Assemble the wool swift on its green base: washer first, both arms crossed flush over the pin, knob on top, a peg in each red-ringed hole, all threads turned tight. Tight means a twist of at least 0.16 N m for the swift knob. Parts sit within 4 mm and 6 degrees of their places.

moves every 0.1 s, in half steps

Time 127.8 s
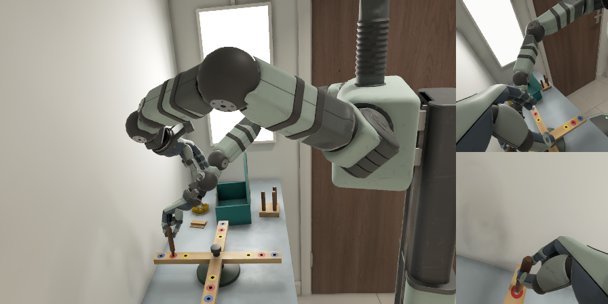C520 R445644477482583448405499530004t513527604i513550605m506538552r492536547e529568528 L479581448547588496491500400053t512493605i520428606m506428605r491466555e502517376

R504488500
R503488501
R503486501
R503488501
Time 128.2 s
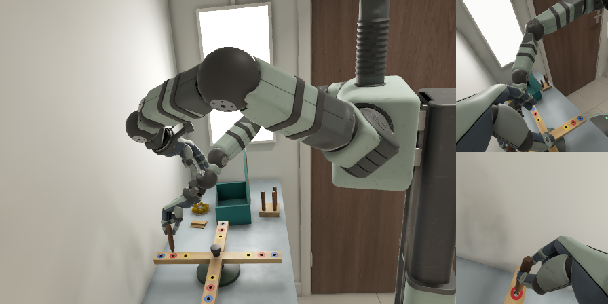C520 R445642477482583448405499530004t513527604i513550605m506538552r492536547e529566529 L479581448547588496491500400053t512493605i520428606m506428605r491466555e502517376

R503492501
hold
hold
hold
R503502501
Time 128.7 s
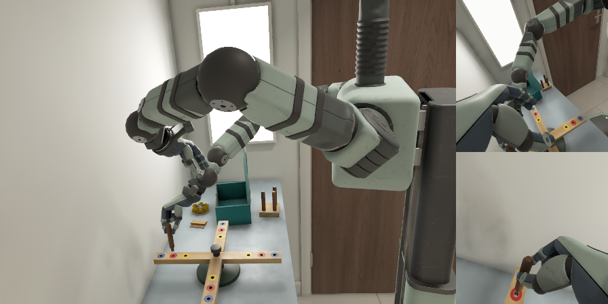C520 R445641477482583447405499530004t513527604i513550605m506538552r492536547e529566529 L478581448547588496491500400053t512493605i520428606m506428605r491466555e502517376

R502506499
R504508499
R504508499
R503508501
